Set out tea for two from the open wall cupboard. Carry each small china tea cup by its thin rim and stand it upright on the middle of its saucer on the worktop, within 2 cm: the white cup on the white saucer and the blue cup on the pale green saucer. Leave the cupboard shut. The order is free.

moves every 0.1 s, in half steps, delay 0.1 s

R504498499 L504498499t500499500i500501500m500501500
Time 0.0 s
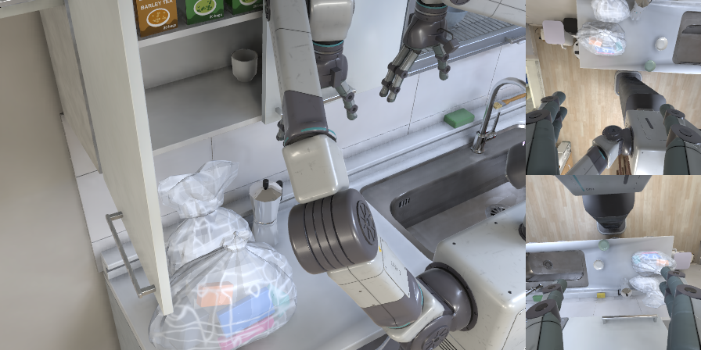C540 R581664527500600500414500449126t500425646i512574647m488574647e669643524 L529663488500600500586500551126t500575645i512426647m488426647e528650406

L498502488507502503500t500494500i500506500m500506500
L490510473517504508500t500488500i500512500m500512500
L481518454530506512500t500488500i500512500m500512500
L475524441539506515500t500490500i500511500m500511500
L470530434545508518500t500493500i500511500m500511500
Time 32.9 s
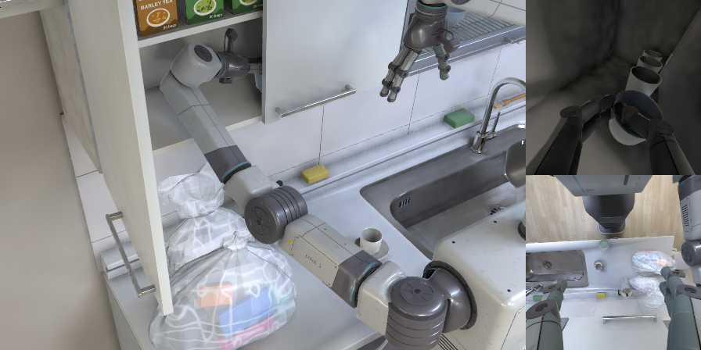C540 R581664527500600500414500449126t500425646i512574647m488574647e670643524 L498694592557542570581486443000t500509645i512496646m488493647e510719485

L445492443500476500500
L450490439500476502500
L458492435498478500500
L469492430500478500500
L483494426500480500500
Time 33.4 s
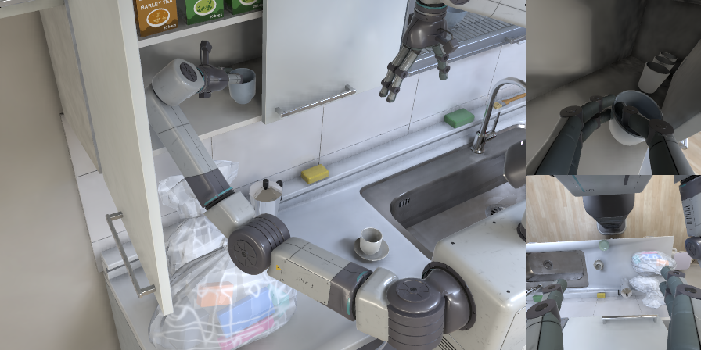C540 R581664527500600500414500449126t500425646i512574647m488574647e670644524 L482693577541542581591486461000t500509645i512496646m488493647e502731475

L503500423500482500500
L521506424500488500500e489556455
L536516432500494500500e496556462
L546526439e500558462
L554538452498502498500
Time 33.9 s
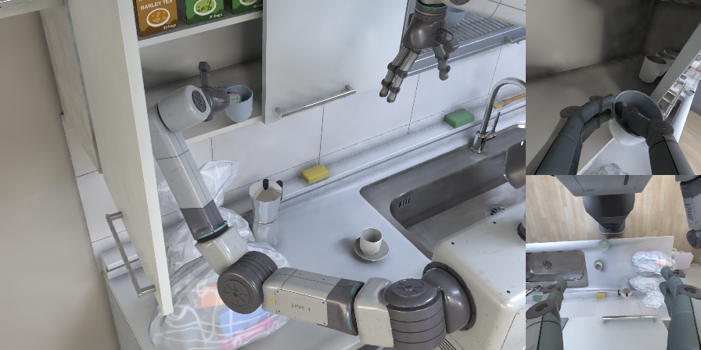C540 R581664527500600500414500449126t500425646i512574647m488574647e670643524 L483694558529542586596486475000t500509645i512496646m488493647e497745462

L559544461500504498500i500509496m500512494
L564550470500506500500
L567556478498506500500
L577562485492504499500e523554478
L581566490488502500500e526550482
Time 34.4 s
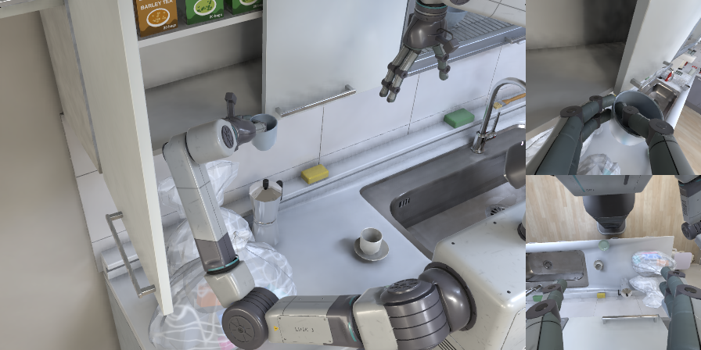C540 R581664527500600500414500449126t500425646i512574647m488574647e670644524 L498708548531542585595486473000t500509645i512495646m488493646e500761452

L586568493490502499500e529552479
L587568497e531554477
L589570499e537558474
L587570499500502500500
L585566502
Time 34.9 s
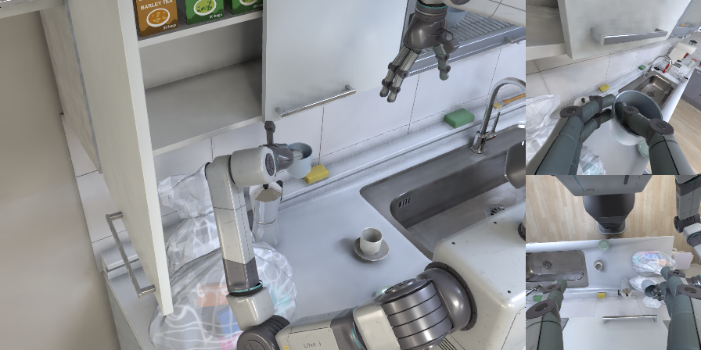C540 R581665527500600500414500449126t500425646i512574647m488574647e669644524 L519727547532547582595484473000t500509645i512495646m488493646e508776446

L583566502
L585568502e545546473
L587570501e549546473
L585566500e546540469
L587570499e548536467
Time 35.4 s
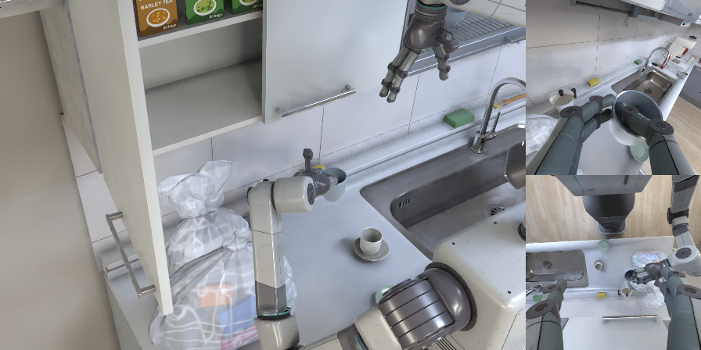C540 R581664527500600500414500449126t500425646i512574647m488574647e669644524 L541746547532547582595484472000t500509645i512495646m488493646e519788438

L585570500e547534465
L583570500e547532465
L579572498500498500500e547528461
L576578497e548526456
L570582494e546520453
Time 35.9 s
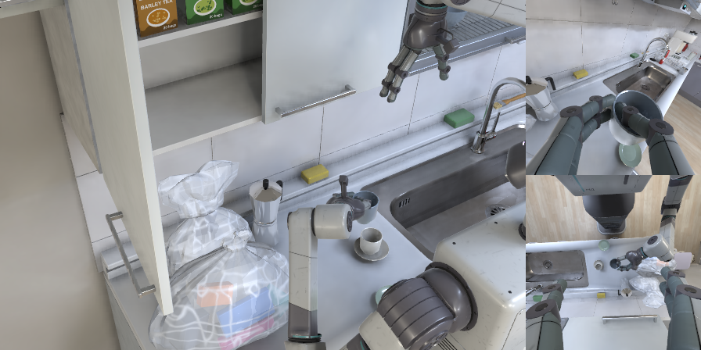C540 R581664527500600500414500449126t500425646i512574647m488574647e669643524 L563766547532547582595484473000t500509645i512495646m488493646e532797428

L564588495e545516449
L556592494e541512447
L549594493e537508450
L545596491
L543598492
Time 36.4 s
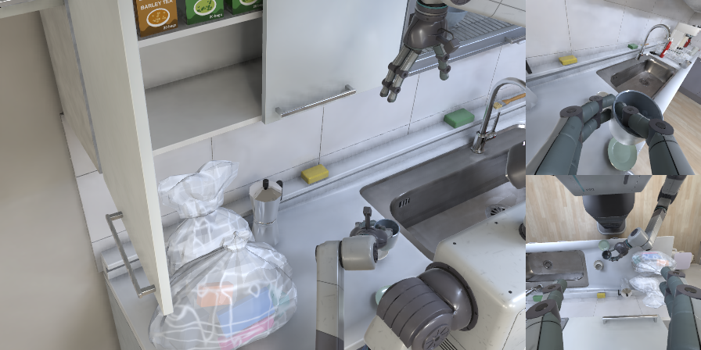C540 R581664527500600500414500449126t500425646i512574647m488574647e669644524 L579790546531547583595484473000t500509645i512495646m488493646e544801414

L539600490500498500500
L535600491500496498500e531500465
L531598491500496498500
L529598492498496500500
L519588493498494502500
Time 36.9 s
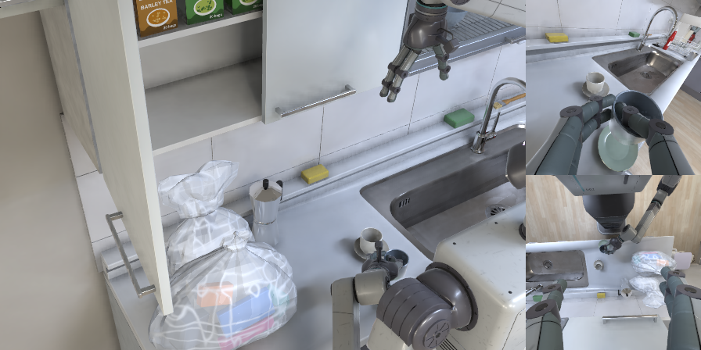C540 R581664527500600500414500449126t500425646i512574647m488574647e669644524 L589817544530547583595483475000t500509645i512495646m488493646e551801404

L513574494500494500500
L509560495
L505544495500498500500
L502522498
L502506498500498500500
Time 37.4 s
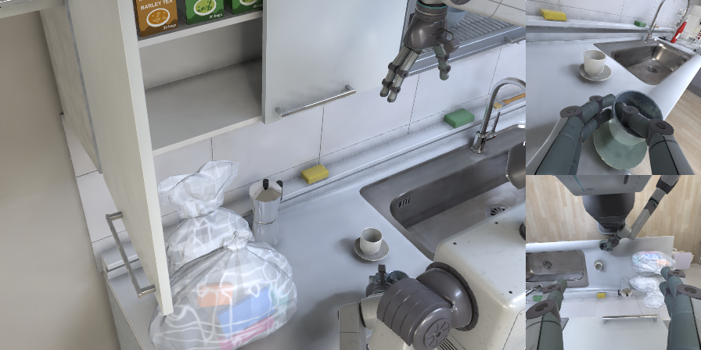C540 R581664527500600500414500449126t500425646i512574647m488574647e669644524 L592836543527547584596484479000t500509645i512495646m488493646e553801403

hold
hold
hold
hold
L500498500
L498496500
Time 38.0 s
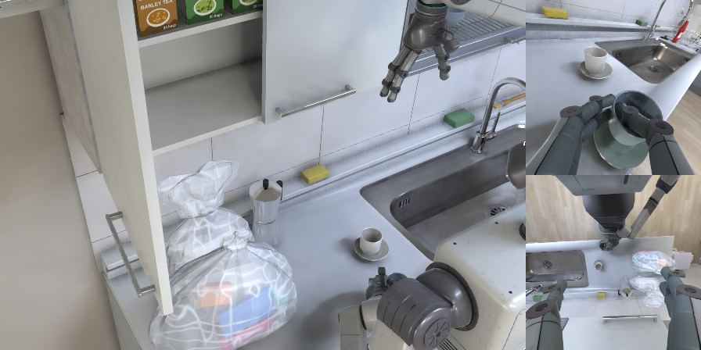C540 R581664527500600500414500449126t500425646i512574647m488574647e669644524 L591837543526547584597484479000t500509645i512495646m488493646e554802402

L498496500t500485493i500508497m500513494
hold
hold
hold
L502500498
L504504497
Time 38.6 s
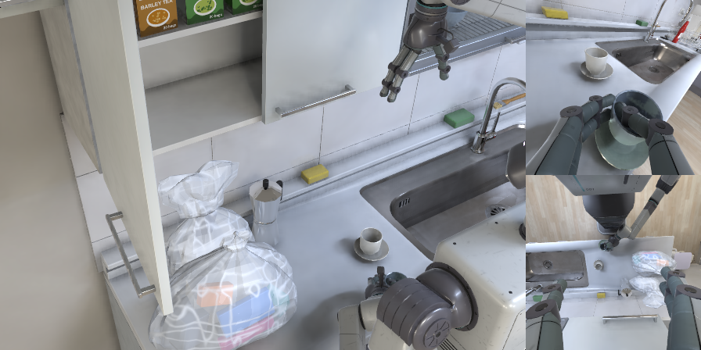C540 R581664527500600500414500449126t500425646i512574647m488574647e669644524 L591837543526547584596484479000t500509645i512495647m488493646e553802403

L504508497
L502508498
L501508496
L501508496
L502510498
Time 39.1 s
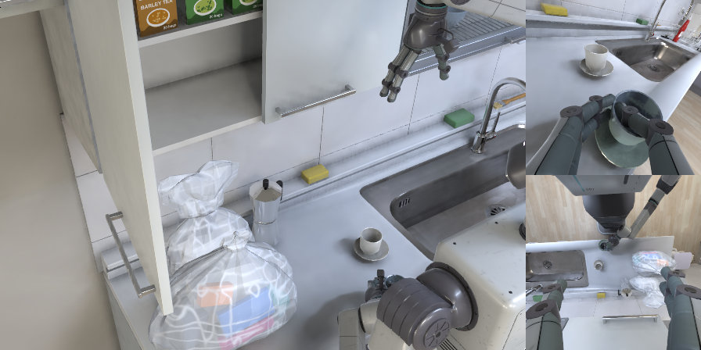C540 R581664527500600500414500449126t500425646i512574647m488574647e669644524 L591840543526547584596484479000t500509645i512495647m488493646e553801403

L502508500
L502508500
L504506499
L504506497
L502506498
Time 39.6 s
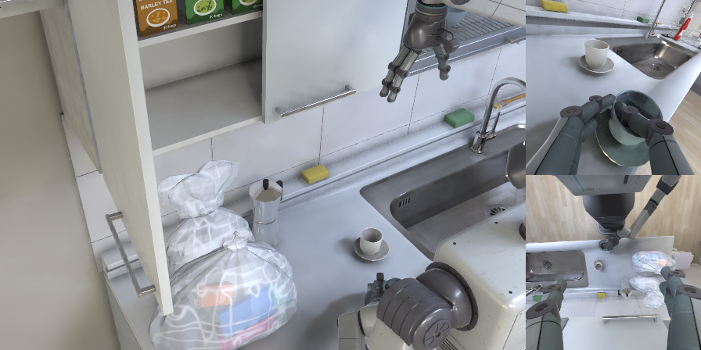C540 R581664527500600500414500449126t500425646i512574647m488574647e669644524 L591842543526547584596484479000t500509645i512495647m488493646e552801403

L500506498
L502496498
hold
hold
hold
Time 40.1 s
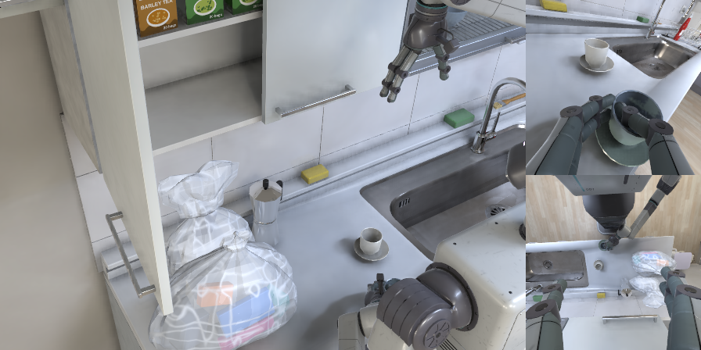C540 R581664527500600500414500449126t500425646i512574647m488574647e669644524 L591843542526547584596484479000t500509645i512495647m488493646e552801403

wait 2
L502498500t500492496i500505498m500507497
Lt500499500i500501500m500501500
Lt500501500i500499500m500499500
Lt500501500i500498500m500498500
Lt500502499i500497499m500498499
Li500497500m500497500
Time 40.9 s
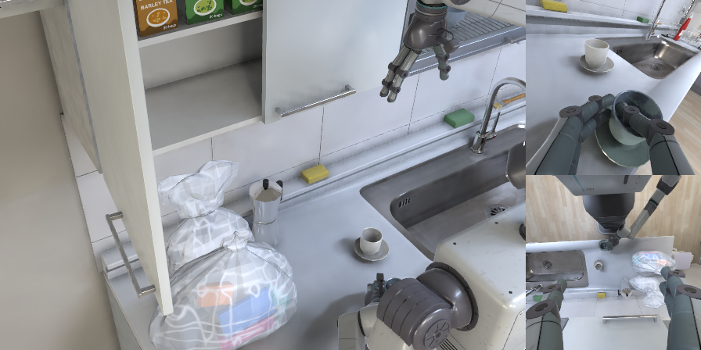C540 R581664527500600500414500449126t500425646i512574647m488574647e669644524 L591843543526547584596484479001t500511646i512494647m488491647e552801404

Lt500508500i500490500m500492500
Lt500512500i500487500m500490500
Lt500510500i500489500m500491500
Lt500504500
hold
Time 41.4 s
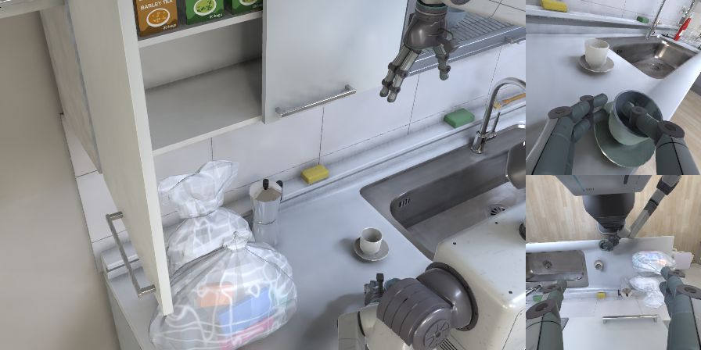C540 R581664527500600500414500449126t500425646i512574647m488574647e669644524 L591843543526547584596484479022t500521645i512482647m488482646e552801403

hold
hold
hold
hold
hold
L501492494
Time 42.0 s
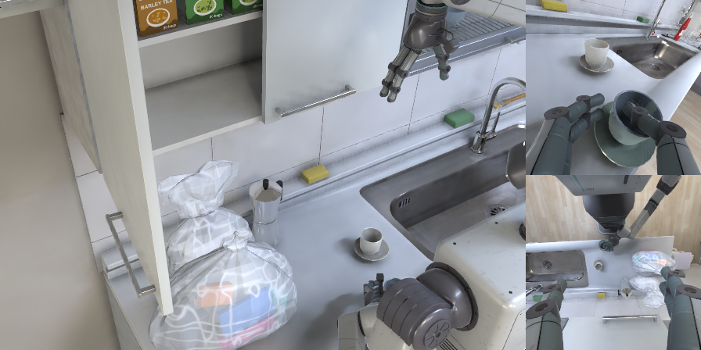C540 R581664527500600500414500449126t500425646i512574647m488574647e669644524 L591843543526547584596484479025t500522645i512480647m488480647e552801403

L498478486500496500500
L497468478500494500500
L498466472500494502500
L498468470
L496468470
